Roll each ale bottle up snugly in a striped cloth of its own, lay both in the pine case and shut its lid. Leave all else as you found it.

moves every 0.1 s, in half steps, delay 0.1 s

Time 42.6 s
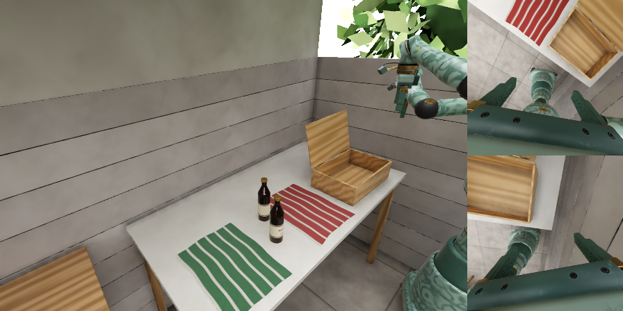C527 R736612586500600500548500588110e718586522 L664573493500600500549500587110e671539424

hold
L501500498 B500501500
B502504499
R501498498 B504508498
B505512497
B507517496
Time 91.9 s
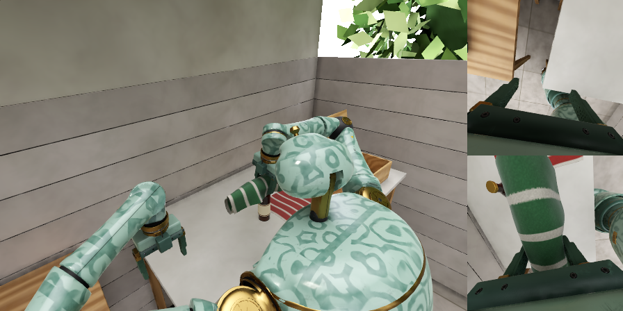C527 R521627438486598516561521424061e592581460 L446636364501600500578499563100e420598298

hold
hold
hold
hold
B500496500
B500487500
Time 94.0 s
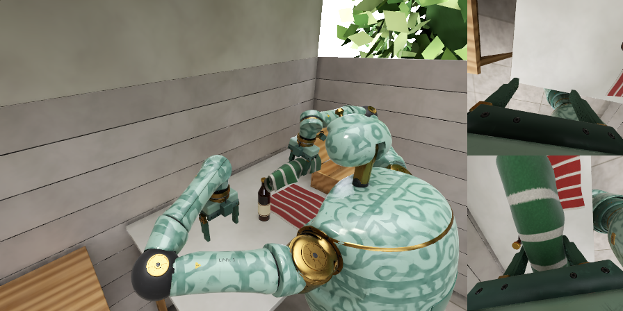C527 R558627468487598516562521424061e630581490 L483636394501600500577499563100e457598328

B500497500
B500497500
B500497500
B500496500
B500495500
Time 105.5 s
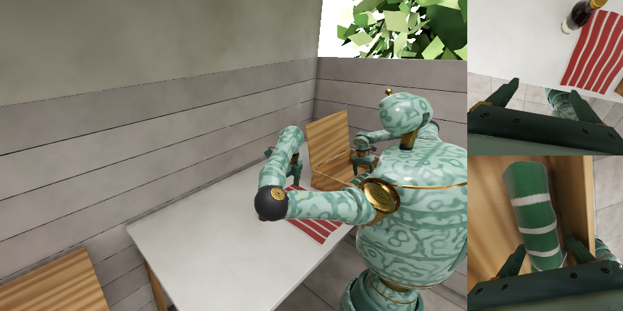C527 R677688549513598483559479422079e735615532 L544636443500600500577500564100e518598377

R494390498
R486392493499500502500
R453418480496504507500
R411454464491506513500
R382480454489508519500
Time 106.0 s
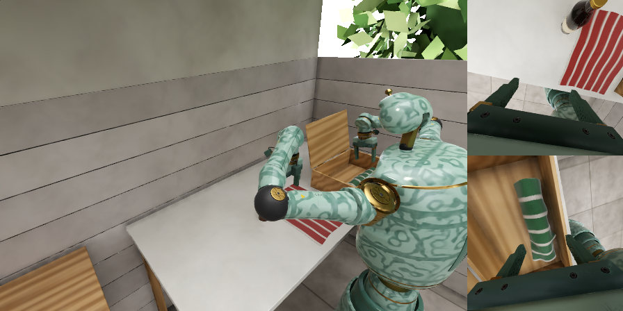C527 R670662547508598482558481421079e732609534 L544636443500600500577500564100e518598377

R373492448489510524500
R373496448488512525500
R372498447487512530500
R372500447486512532500
R372504447486512532500
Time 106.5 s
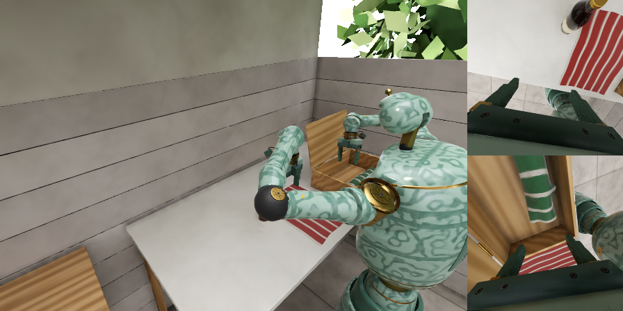C527 R641660535489596473555484418079e719608541 L544636443500600500577500564100e518598377

R372506450488512533500e437516522
R372506450488512535500e439520519
R372508447487512537500e438528516
R373510448485512536500
R372510450487512537500
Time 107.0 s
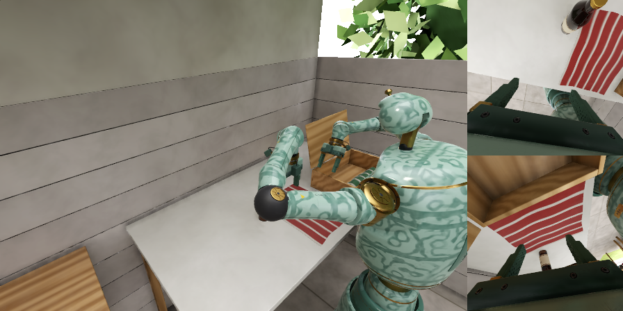C527 R605662521458584465551490415079e698614548 L544636443500600500577500564100e518598377

R372512450487512537500
R372514450489510538500
R375518449489510538500
R377520450488510540500
R378524452488510540500
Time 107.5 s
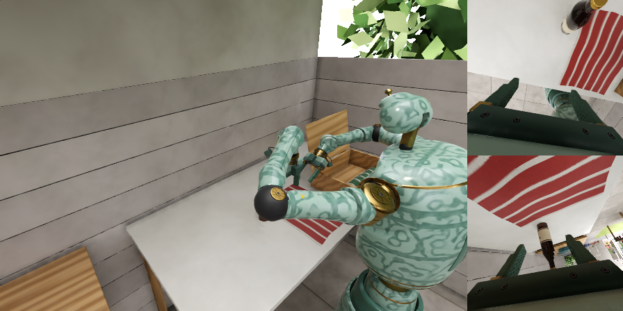C527 R572665508432562461546495411079e677629547 L544636443500600500577500564100e518598377

R384528453490510537500
R389534454491508535500e421576459
R412534462494506527500e436560459
R443532474
R472522488
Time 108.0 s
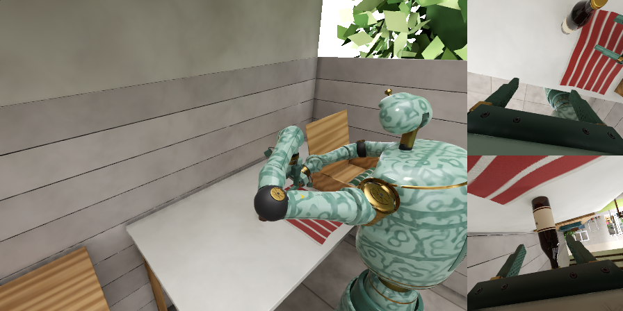C527 R547672498417539461542500409079e662643539 L544636443500600500577500564100e518598377

R491512496
hold
hold
R478508485500500500530
R456520473
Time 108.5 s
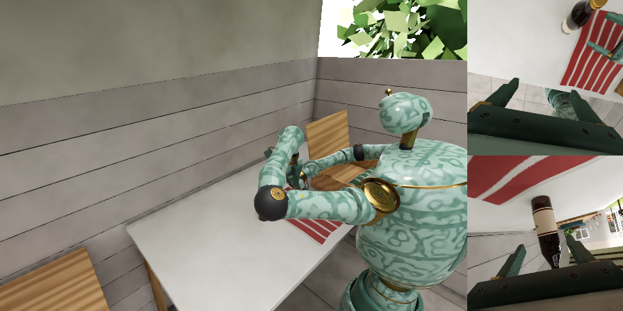C527 R543675497416538462541500409079e659645537 L544636443500600500577500564100e518598377

R441528465
R439530466
R449524472
R461518479
R467514485
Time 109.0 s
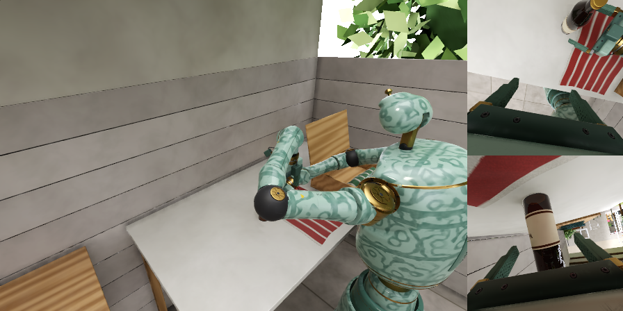C527 R530682489416538462541500409109e645649528 L544636443500600500577500564100e518598377

R473512487
R484508492
R494502498
hold
hold
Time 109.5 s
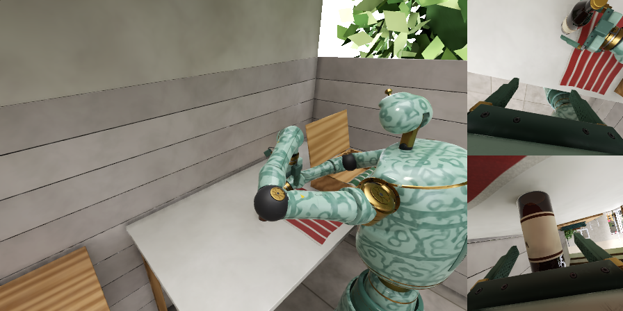C527 R524684486416538462541500409109e640651522 L544636443500600500577500564100e518598377

R500498500500500500460
R500498500500500500460
R501498498500500500460
R501498498500500500460
R501500498500500500490
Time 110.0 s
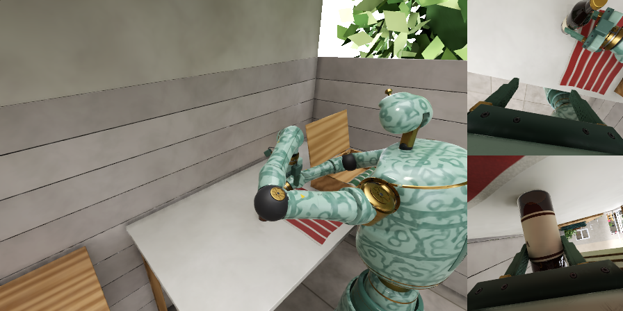C527 R524684487416538462541500409059e640650522 L544636443500600500577499564100e518598377

R501500498500500500490
R501500498500500500490
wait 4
R503472499
R507444500
R519406503503500495500
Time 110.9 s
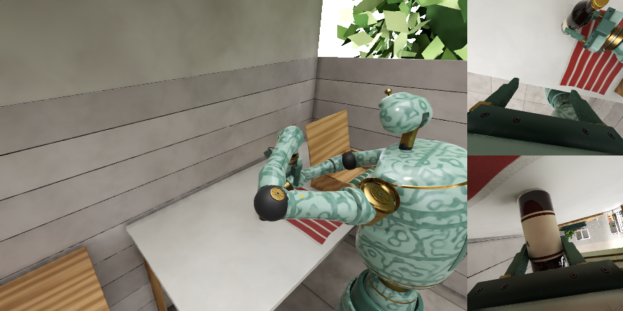C527 R524681487416538462541500409059e640650523 L544636443501600500577499564100e518598377

R538392504507498486500
R555400508513494473500
R567424509520490460500
R572448508524490451500
R575462507526490450500
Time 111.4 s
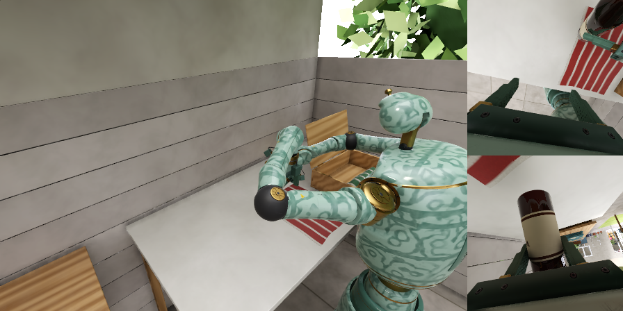C527 R537661488429561465545500411059e643627534 L544636444501600500577499564100e518598377

R576474508525490452500
R579480512526488450500
R580488513528488451500
R583492513530490452500
R585498514530490452500
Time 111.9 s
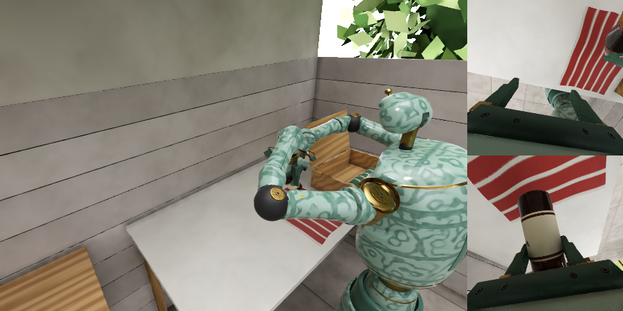C527 R557657492467592480553500415059e641602532 L544636444501600500577499564100e518598377

R585502514531490451500
R588508513532490452500
R589512514531490454500
R595520516533490455500
R596528519532492456500
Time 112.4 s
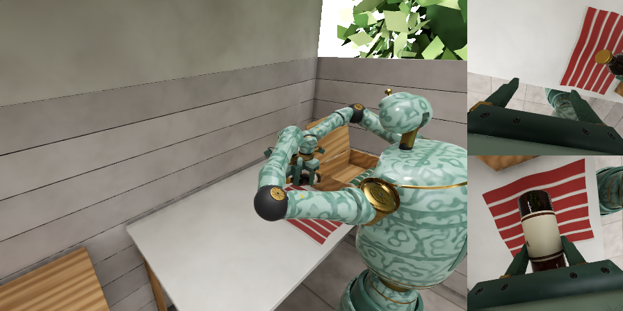C527 R582661496512599510560501420059e636586522 L544636443501600500577500564100e518598377

R579528515525494466500
R558522508516496477500
R532510502508498488500
hold
hold
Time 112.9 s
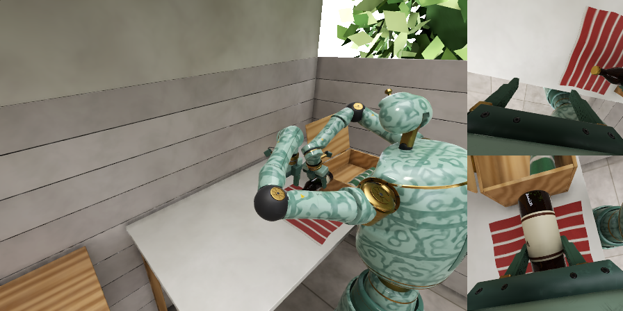C527 R594667499529593524563500422059e634584519 L544636443500600500577499564100e518598377

hold
R497518501
R494542501
R491570503
R488588504
R491600503
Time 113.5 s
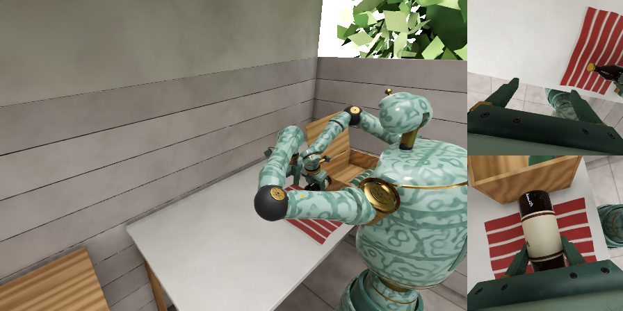C527 R593676500529593524563500422059e631590519 L544636443500600500577500564100e518598377

R493600503
R497582501
R498562499
R499540497
R501524498
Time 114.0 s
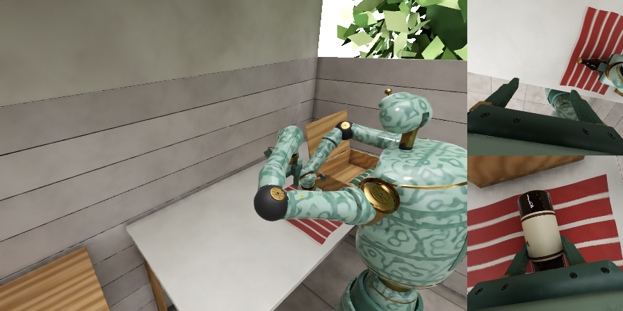C527 R591701500529593523563500422059e625609518 L544636443500600500577500564100e518598377

R501508498
hold
hold
R500496500500500500500
hold
hold
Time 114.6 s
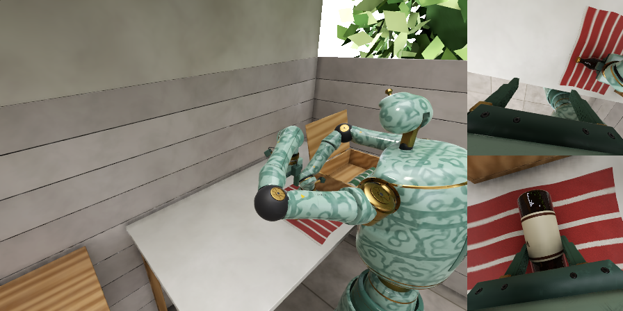C527 R591702500529593524563500422059e625609518 L544636443500600500577499564100e518598377

hold
R501500498500500500521 L501498498500500500460
L501498498500500500460
L501500498500500500460
L502500501500500500480
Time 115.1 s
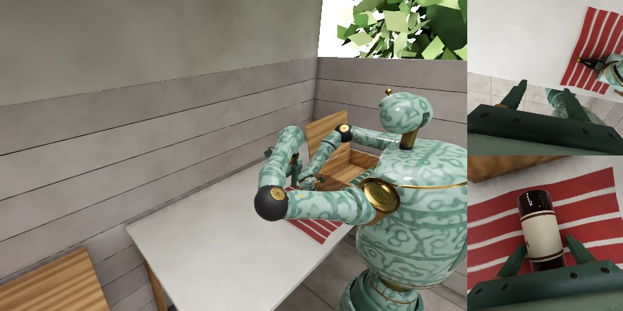C527 R591702500529593524563500422080e625609518 L544636443501600500577499564060e518598377

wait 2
L501498498
hold
R500498500
R495484497
R488464489500498500500
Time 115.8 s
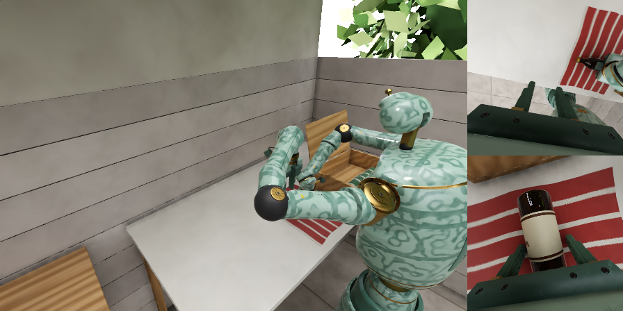C527 R591701500529593524563500422080e625608518 L544636443501600500577499564040e518598377

R486446485499492502500 L507506500
R488436485498486503500 L518518502
R504442491495472504500 L529530507
R521456497491456506500 L537542510
R533468501490448508500 L544550513
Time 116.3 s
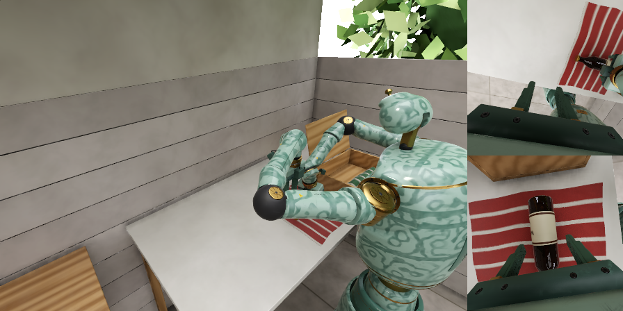C527 R590687497521594526578500437080e628597519 L549642445501600500577500564040e517600380

R537476499488448507500 L550556515
R541480496487446505500 L551558518
R544482496488446504500 L548560518
R545484494488446504500 L547560520
R544488491487448501500 L547562520
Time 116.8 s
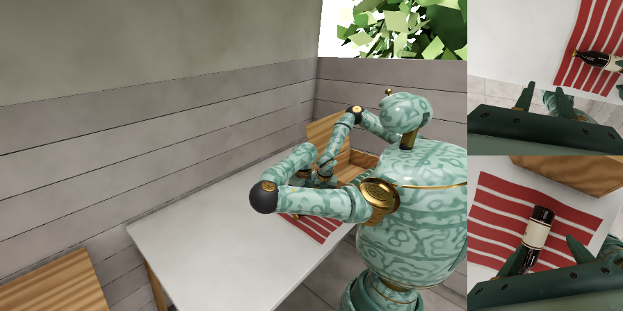C527 R601682496504598521598501481080e641589528 L562658449500600500577500564040e515604393

R546490493486446500500 L546562524502502501500
R546492493487446498500 L545562526
R546494493485446497500 L544562527
R544496491486448495500 L541560525500500500500
R543498490486448495500 L536554525
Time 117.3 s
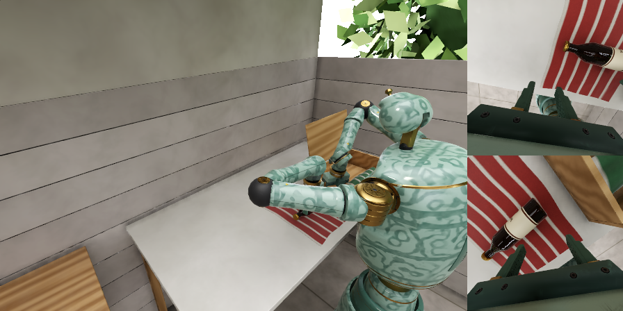C527 R613680494497600509595500530080e654586535 L573674456500600500578500563040e516612411

R540502491487448494500 L530546523e512540547
R531506494490454493500 L522534517
R519510496492462494500 L515522510
R511508498495476497500 L507512504
hold
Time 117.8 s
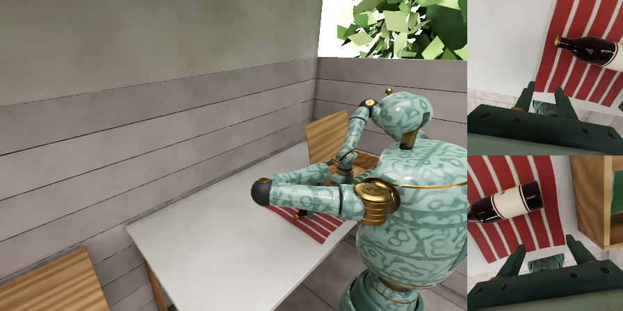C527 R620682493499600500578500563080e660587537 L579682460500600500578500563040e519619419

hold
hold
hold
R507514486497500498460 L513514492497500498500
R516532472493500493500 L525532481492500494500
R522544464488500489500 L531544475488500489500
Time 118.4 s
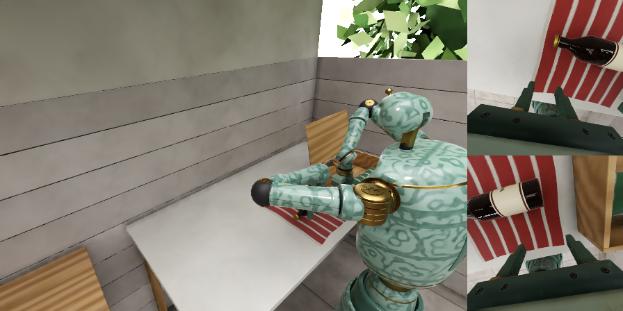C527 R620683492500600499577500563078e659587538 L579683459501600499578500563040e519620419

R522548464485500487500 L533548472485500487500
R522550464481500485500 L531550472481500485500
R521552466480500484500 L528552476481500482500
R515554474485500487500 L521554480485500487500
R511552481488500492500 L516554484491500492500
